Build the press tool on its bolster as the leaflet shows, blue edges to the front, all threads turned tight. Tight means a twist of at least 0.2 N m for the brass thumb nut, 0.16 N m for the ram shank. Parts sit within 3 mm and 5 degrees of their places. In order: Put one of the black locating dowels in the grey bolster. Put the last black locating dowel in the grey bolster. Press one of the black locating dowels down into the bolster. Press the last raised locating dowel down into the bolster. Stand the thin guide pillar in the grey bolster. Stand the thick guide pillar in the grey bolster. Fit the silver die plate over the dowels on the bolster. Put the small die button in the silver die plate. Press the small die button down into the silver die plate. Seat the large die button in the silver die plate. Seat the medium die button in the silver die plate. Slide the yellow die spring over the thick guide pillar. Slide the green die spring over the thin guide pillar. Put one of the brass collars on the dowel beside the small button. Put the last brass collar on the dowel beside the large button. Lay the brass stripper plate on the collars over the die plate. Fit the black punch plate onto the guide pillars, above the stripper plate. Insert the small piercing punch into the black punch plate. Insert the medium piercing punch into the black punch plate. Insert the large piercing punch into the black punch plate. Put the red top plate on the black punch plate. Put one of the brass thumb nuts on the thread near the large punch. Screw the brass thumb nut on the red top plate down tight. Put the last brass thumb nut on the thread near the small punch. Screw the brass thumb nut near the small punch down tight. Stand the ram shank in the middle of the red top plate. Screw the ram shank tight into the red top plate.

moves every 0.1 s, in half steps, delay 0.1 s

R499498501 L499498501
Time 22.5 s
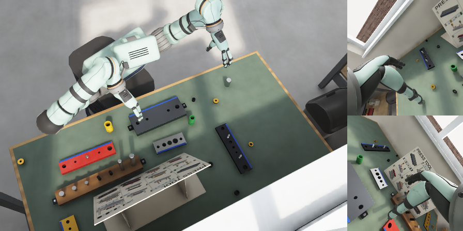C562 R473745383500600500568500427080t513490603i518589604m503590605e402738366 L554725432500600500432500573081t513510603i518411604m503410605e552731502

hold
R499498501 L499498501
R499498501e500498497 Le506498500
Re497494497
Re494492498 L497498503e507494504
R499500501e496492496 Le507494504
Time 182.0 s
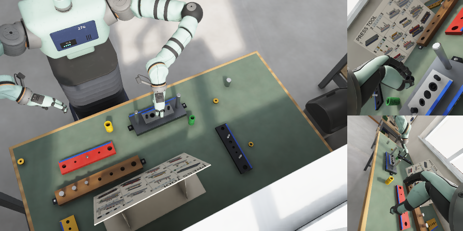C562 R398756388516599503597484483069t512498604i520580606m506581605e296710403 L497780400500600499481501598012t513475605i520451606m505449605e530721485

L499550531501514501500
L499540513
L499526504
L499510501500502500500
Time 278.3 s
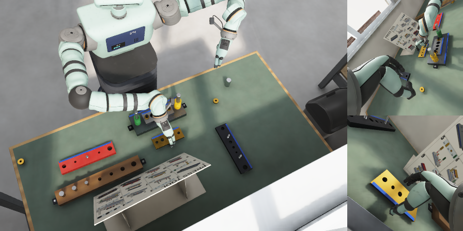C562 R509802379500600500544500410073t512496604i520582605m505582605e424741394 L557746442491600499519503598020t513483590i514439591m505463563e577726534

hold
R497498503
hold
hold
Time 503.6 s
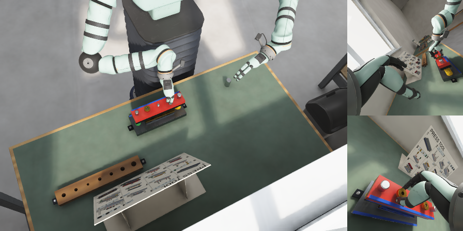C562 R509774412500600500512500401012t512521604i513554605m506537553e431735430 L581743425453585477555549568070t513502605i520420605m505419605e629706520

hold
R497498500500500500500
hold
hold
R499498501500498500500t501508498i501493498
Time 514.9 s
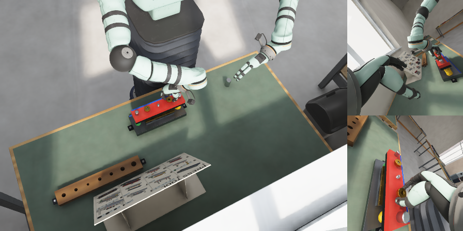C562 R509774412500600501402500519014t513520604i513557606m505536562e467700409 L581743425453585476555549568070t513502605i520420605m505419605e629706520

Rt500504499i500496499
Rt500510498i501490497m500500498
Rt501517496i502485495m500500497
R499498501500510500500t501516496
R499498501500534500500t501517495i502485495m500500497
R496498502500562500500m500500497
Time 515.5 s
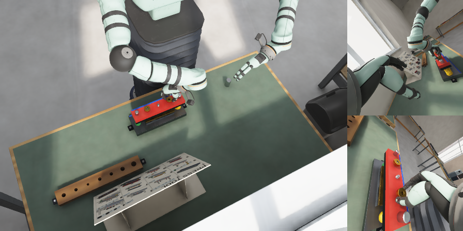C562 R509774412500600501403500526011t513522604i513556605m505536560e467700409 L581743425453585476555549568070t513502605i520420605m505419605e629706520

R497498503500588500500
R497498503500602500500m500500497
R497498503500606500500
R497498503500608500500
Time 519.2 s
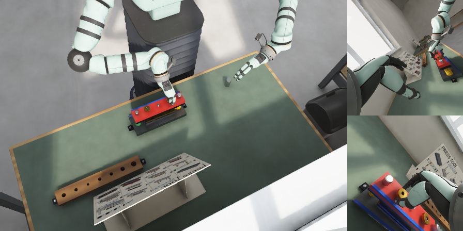C562 R509774412499600500554500416017t513518604i513558605m505537553e424723423 L581743425453585476555549568070t513502605i520420605m505419605e629706520

R497496503501396499500i500501500m500499503
R499498504503398500500i500502500m500500505e498406463
R500496503501410499500m500500505
R501494501503426497500t499500500m500500505e541410459
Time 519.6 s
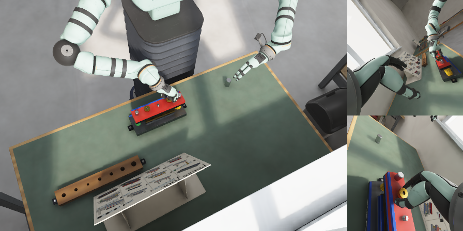C562 R509775412499600500597501477018t513517604i513560605m505537557e418704417 L580743425453585476555549568070t513502605i520420605m505419605e629706520

R499496501503434500500m500500504
R497496497499434501500m500500503e531470482
R499496499500432500500m500500502
R500496506501426499500
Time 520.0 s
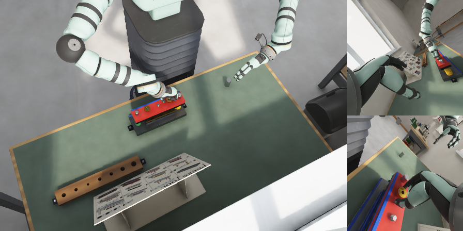C562 R509775412499600499596501528019t513517604i513561605m505537561e426691410 L581743425453585477555549568070t513502605i520420605m505419605e629706520

R500496506501414499500
R499496504501402499500
R499496504500396500500
R500498503500396500500
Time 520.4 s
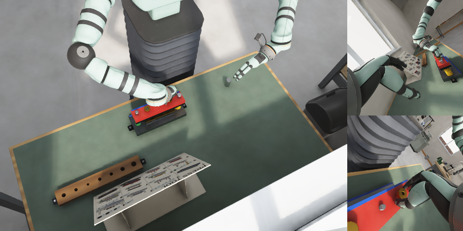C562 R509774412501600500564500577019t512517604i513561605m505537562e433699409 L580743425453585476555549568070t513502605i520420605m505419605e629706520

R499498501499396501500
R497496503499394501500e589498493
R497496503499394501500
R497498500497396503500
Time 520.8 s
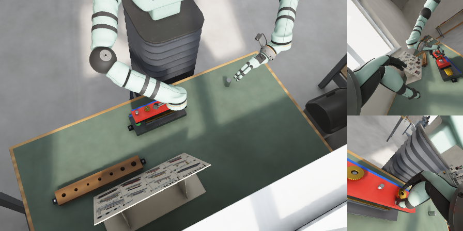C562 R509774412501600501479499598019t512517604i513561605m505537562e451701407 L581743425453585477555549568070t513502605i520420605m505419605e629706520

R496498499496396502500
R496498499497394500500
R497498500497394500500
R497498500497400500500e530488502
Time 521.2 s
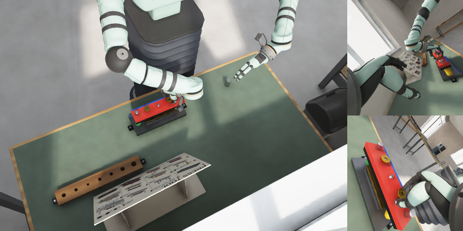C562 R509774412501600501415500552019t512517604i513561605m505537562e464700408 L581743425453585477555549568070t513502605i520420605m505419605e629706520

R497496500497436500500
R497496500499478501500
R497498500
hold
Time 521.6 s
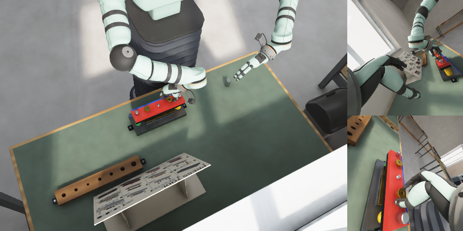C562 R509774412500600501401500516019t512517604i513561605m505537562e468699409 L581743425453585476555549568070t513502605i520420605m505419605e629706520

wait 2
Rt500505500i500497500
hold
Ri500497500
Rt500499500i500497500
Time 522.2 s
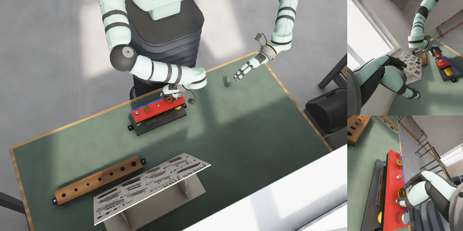C562 R509774412500600501401500516015t512520604i513559605m506537562e468699409 L581743425453585476555549568070t513502605i520420605m505419605e629706520

Ri500497501
Ri500497501
Ri500498500
Rt501506499i501495498
Rt501513497i501490496m500500498
Rt502517496i502485495m500500497
R499498501500512500500
R499496501500538500500m500500497
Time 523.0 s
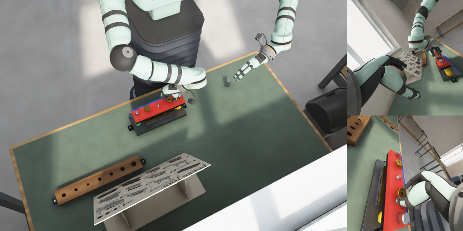C562 R509774412500600501401500516012t512521604i513555605m506537560e468699409 L581743425453585477555549568070t513502605i520420605m505419605e629706520

R497496503500564500500
R497498503500582500500m500500497
R497498503500594500500
R497496503500598500500
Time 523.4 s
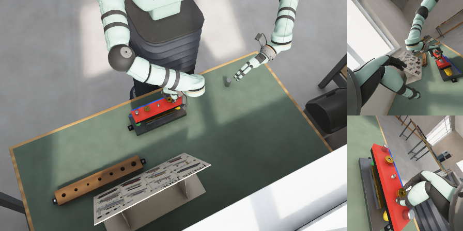C562 R509774412500600500418500558012t513521604i513555605m506537557e466698408 L581743425453585476555549568070t513502605i520420605m505419605e629706520

R497498503500598500500t501515496m500500498
R499498501500598500500
R499498501499598499500e428500500
R499498501499598499500m500501498
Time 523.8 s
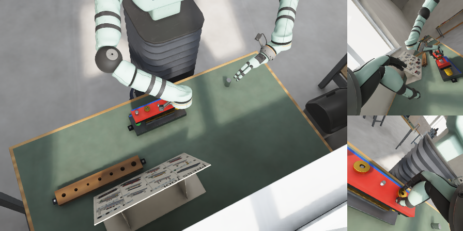C562 R509774412499600500481500598012t512521604i513555605m506537555e454699407 L581743425453585477555549568070t513502605i520420605m505419605e629706520

R499498501501598499500
R499498501501598499500e424490510
R499498501499598499500
R499498501499598499500
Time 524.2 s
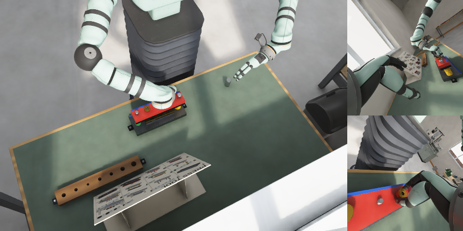C562 R509774412499600500554500584012t512521604i513555605m506538553e437698408 L580743425453585476555549568070t513502605i520420605m505419605e629706520

R499498501499590499500
R499498499499574499500e483456498
R497498500499562499500
R499498504501560499500e485496505
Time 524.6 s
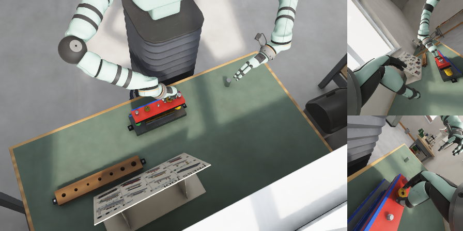C562 R509774412499600500595501531012t512522604i513555605m506538553e428691410 L580743425453585476555549568070t513502605i520420605m505419605e629706520

R500498506503564500500e451562529
R497498503500572500500
R497498500497582500500
R497498500497592500500
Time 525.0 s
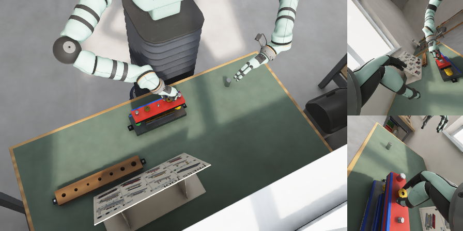C562 R509774412499600502598501482012t511521604i513555605m506538553e420698414 L580743425453585477555549568070t513502605i520420605m505419605e629706520

R497498500497598500500
R499498499496600502500
R497498500496602502500
R497498500497600500500
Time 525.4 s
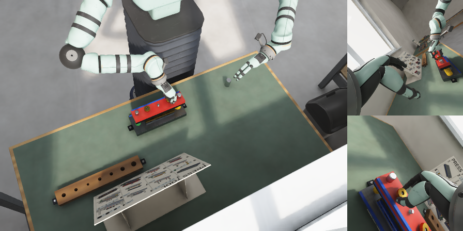C562 R509774412500600502561501421012t512522604i513555605m506538553e421717421 L581743425453585476555549568070t513502605i520420605m505419605e629706520

R497498500499576501500e557568526
R499496501497536503500
R499496501
hold
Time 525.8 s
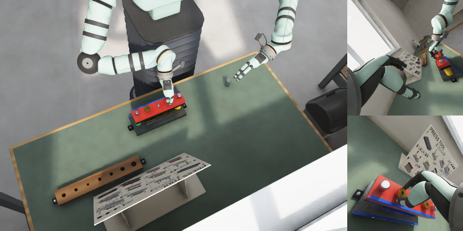C562 R509774412501600501511501401012t512521604i513555605m506538553e431731426 L581743425453585477555549568070t513502605i520420605m505419605e629706520

hold
hold
hold
hold
R497498500500498500500t501508498i501493498
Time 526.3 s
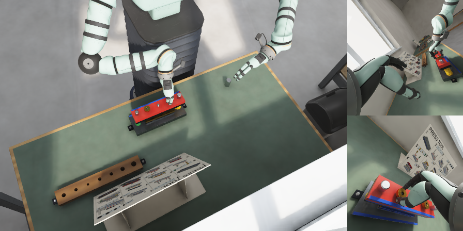C562 R509774412500600500511500401012t512521604i513555605m506538553e431731426 L581743425453585476555549568070t513502605i520420605m505419605e629706520

R497498500500492500500t501500500i500499500
R499496501500484500500t500499500i500501500
R499498501500474500500t499499500i500502500
R499498501500454500500t499498500i500502500
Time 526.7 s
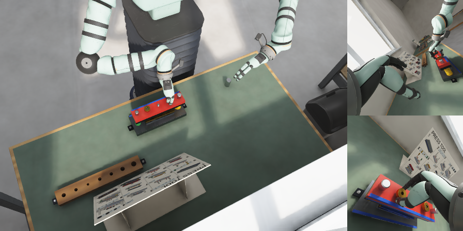C562 R509774412500600500520500402015t513519604i512556605m506538553e430729426 L581743425453585476555549568070t513502605i520420605m505419605e629706520

R499498501501434499500t499498500i500503500
R499498501501414499500t500497500
R499496504501400499500t500498500e457412473
R499496504501394499500t500499500i500502500m500499504
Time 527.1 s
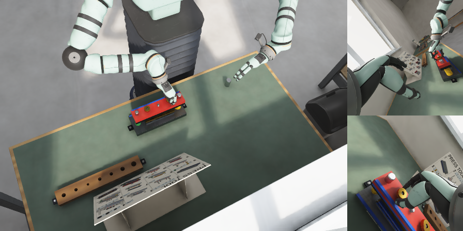C562 R509775412499600500569501428019t512517604i513559605m506538553e421718421 L580743425453585476555549568070t513502605i520420605m505419605e629706520

R499496501501396499500m500500505
R500496500501416499500t501501500m500500505
R501494501501434499500i500501500m500500505e536424465
R502496504503440500500m500499504e554418463
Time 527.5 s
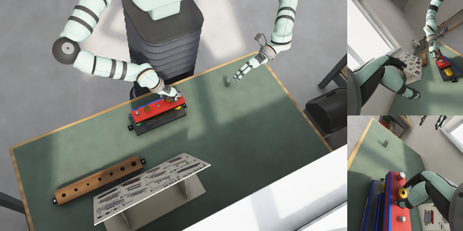C562 R509775412500600500599500489019t512517604i512561605m506537558e420699414 L580743425453585477555549568070t513502605i520420605m505419605e629706520

R499496501500442500500
R499496499500442500500m499500502e519502493
R499496501500436500500
R498496506501428499500m500500501
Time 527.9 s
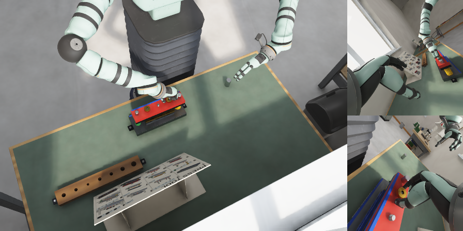C562 R509775412499600500594501534019t513517604i513561605m505536562e428689410 L581743425453585477555549568070t513502605i520420605m505419605e629706520

R499496504501414499500
R499496504500402500500
R500496503500396500500
R500498503500394500500e588508487
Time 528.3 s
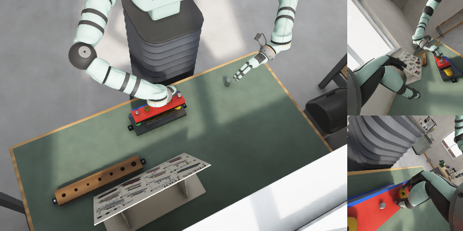C562 R509774412501600500551500586019t513517604i513562605m505536562e435698409 L580743425453585477555549568070t513502605i520420605m505419605e629706520

R500498503499394501500
R499496501499394501500
R496498502499396501500
R496498502496396502500
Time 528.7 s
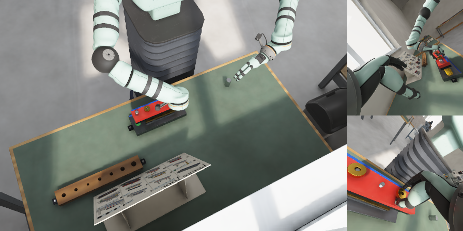C562 R509774412501600502473499596019t513517604i513562605m505536562e453700407 L581743425453585477555549568070t513502605i520420605m505419605e629706520

R494498500496394502500e563492505
R496496499497394500500
R499496499497394500500
R497498500497404500500
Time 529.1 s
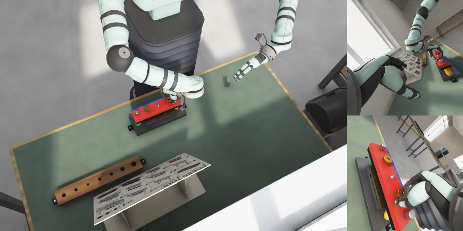C562 R509774412501600501411500546019t513517604i513562605m505536562e465699408 L581743425453585477555549568070t513502605i520420605m505419605e629706520

R497498500499444501500
hold
hold
hold
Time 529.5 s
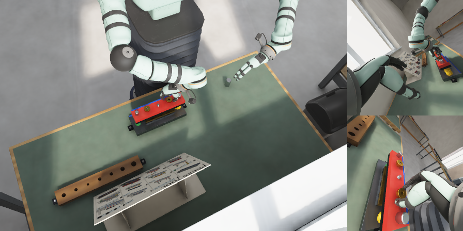C562 R509774412500600501401500513019t513517604i513562605m505536562e468699409 L581743425453585476555549568070t513502605i520420605m505419605e629706520

R499498501499500499500
hold
Rt500505500i500496500
hold
Rt500505500i500496500
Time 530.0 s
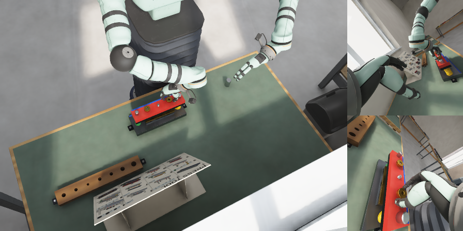C562 R509774412500600500401500513019t513517604i513561605m505536562e468699409 L581743425453585476555549568070t513502605i520420605m505419605e629706520

Rt500499500i500496500
Rt500499500i500496500
Rt500502500i500499500
Rt500509498i501494498m500500499
Rt501515496i502488496m500500497
Rt501517495i502485495
Ri502486496m500500497
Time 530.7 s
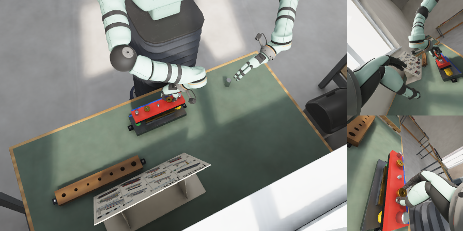C562 R509774412500600500401500513011t513522604i513556605m506536561e468699409 L581743425453585476555549568070t513502605i520420605m505419605e629706520

R496496502500518500500m500500497
R496496502500544500500
R496498502500568500500i502486496m500500497
R497498503500586500500
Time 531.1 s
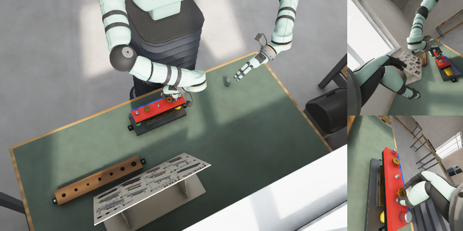C562 R509774412500600500406500535011t512522604i513555605m506536557e468699409 L581743425453585476555549568070t513502605i520420605m505419605e629706520

R497496503500596500500
R497496503500600500500t503516496m500500498
R497498503501598499500
R497498503501598499500
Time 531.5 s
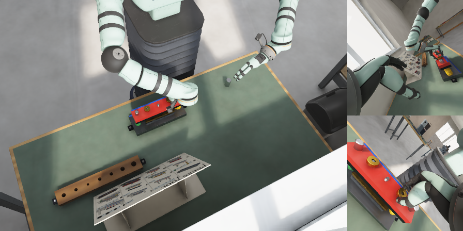C562 R509774412500600500455500589011t512522604i513555605m506537555e461699408 L581743425453585477555549568070t513502605i520420605m505419605e629706520

R499496504500598500500m500501498e428498500
R500498503500600500500
R499498501499598499500
R499498501499598499500e424490510
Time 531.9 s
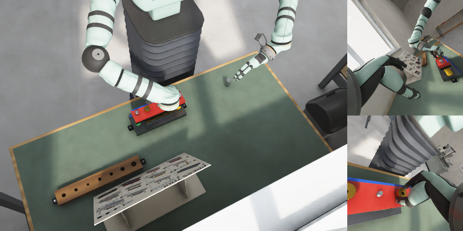C562 R509775412499600500530500595012t512522604i513555605m506537553e445699407 L580743425453585477555549568070t513502605i520420605m505419605e629706520

R499498501501598499500
R499498501501598499500
R500498500499588499500e461464505
R500498500499570499500
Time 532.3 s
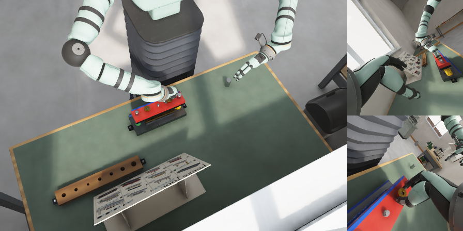C562 R509775412499600501587500549011t512522604i513555605m506538553e429696410 L580743425453585476555549568070t513502605i520420605m505419605e629706520

R500498500499558499500e504452493
R500498503500554500500e499480499
R500498506503560500500e460544521
R500498503500570500500e440594541
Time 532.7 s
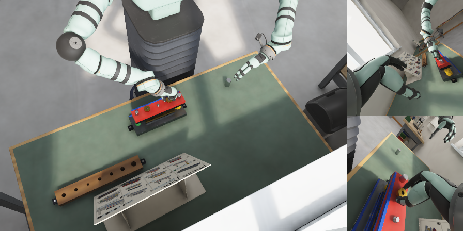C562 R509775412499600501600501505012t512522605i513555605m506538553e427688410 L581743425453585477555549568070t513502605i520420605m505419605e629706520

R497498500497578500500t504517495i502487496
R497498500497590500500
R499498499497598500500
R499498499497602500500
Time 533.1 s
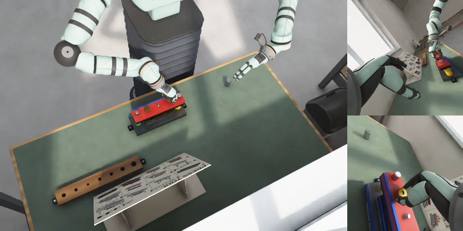C562 R509775412499600501584501446011t513523604i513556605m506538553e418707418 L580743425453585476555549568070t513502605i520420605m505419605e629706520

R499498499497602500500
R499498499499602501500
R499498499499586501500e561576530
R499498499499544501500
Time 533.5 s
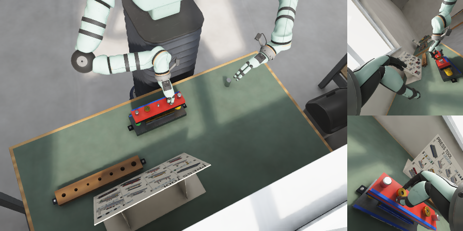C562 R509775412501600501523501403011t513522604i513555605m506538553e427726424 L580743425453585476555549568070t513502605i520420605m505419605e629706520

R497496500497512503500
R497498500
R497498500
hold
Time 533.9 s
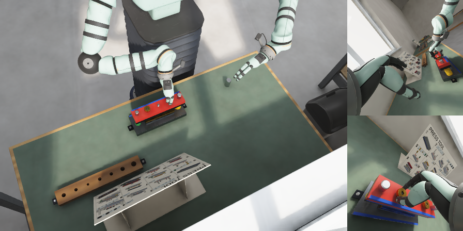C562 R509775412501600500511500401011t513522604i513555605m506538553e431731427 L580743425453585476555549568070t513502605i520420605m505419605e629706520

hold
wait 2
R497498500501498501500t501510498i501492498
R497498500501494501500t500502500i500499500
R499498499500484500500t500499500i500501500
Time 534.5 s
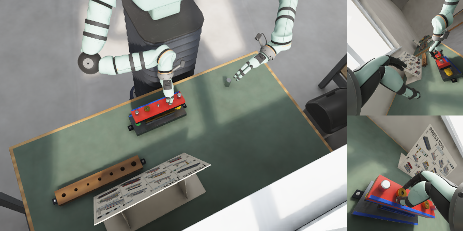C562 R509775412501600500512500401011t513522604i513555605m506538553e431731427 L581743425453585476555549568070t513502605i520420605m505419605e629706520

R500498500500472500500t500499500i500502500
R499498501499454501500t500499500i500502500
R499498501500434500500t500499500i500503500
R496498502501414501500t500497499i500503500
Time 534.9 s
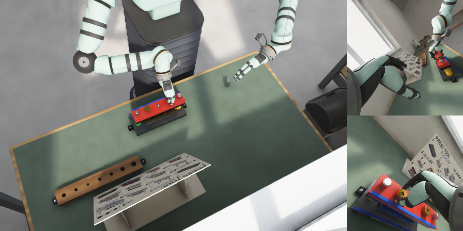C562 R509775412500600500533500406016t513519605i513557605m506538553e427726424 L581743425453585476555549568070t513502605i520420605m505419605e629706520

R497498503500400500500e459412471
R497498503501394499500m500499502
R497496503503396500500t500499500i500501500m500500505
R500494500501414499500t500501500i500501500m500500505
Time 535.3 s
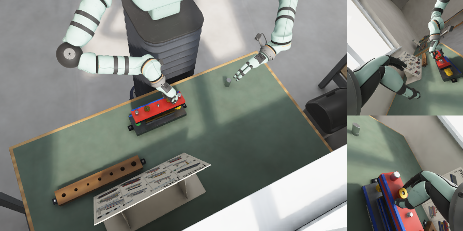C562 R509775412499600500582500442019t513517604i513560605m506537553e418708418 L580743425453585477555549568070t513502605i520420605m505419605e629706520

R501494501501432499500i500501500m500500505
R500496503501440499500m500500505e553422464
R499496499500442500500e548442473
R500496497499440501500e524500491
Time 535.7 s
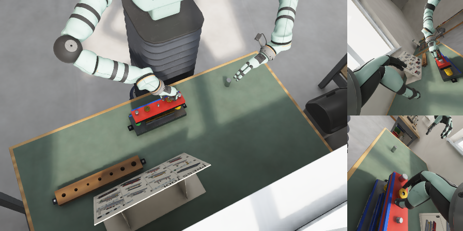C562 R509775412500600500600500506019t513517604i513561605m506537560e425691411 L580743425453585477555549568070t513502605i520420605m505419605e629706520

R500496503500436500500m500500501
R498496506501428499500
R497498503501412499500
R499498504500400500500
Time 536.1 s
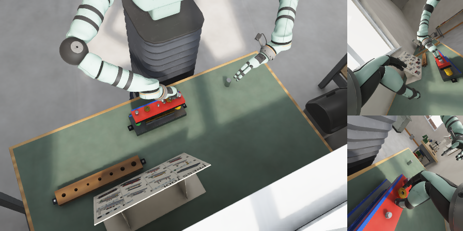C562 R509775412500600500585500553019t513517604i513561605m506537562e429694410 L580743425453585476555549568070t513502605i520420605m505419605e629706520

R502496504500396500500
R500496503500396500500e590506486
R499498501499396501500
R499496501499394501500
